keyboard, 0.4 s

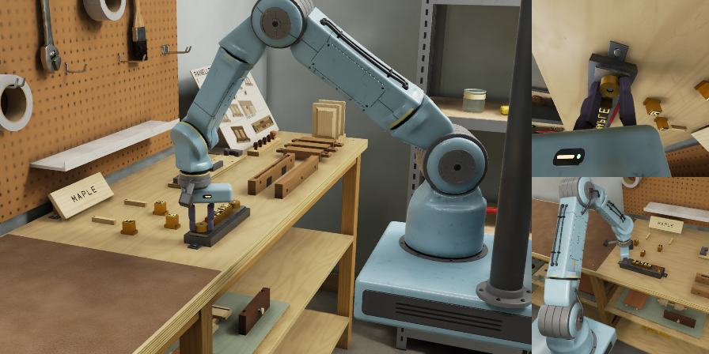R -144 511 1379, 0 100 0, -99 0 -13, 26. Base. Camera 551, 0 28 96, 100 -1 0

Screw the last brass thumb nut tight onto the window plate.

> d4 w11 e50 x12
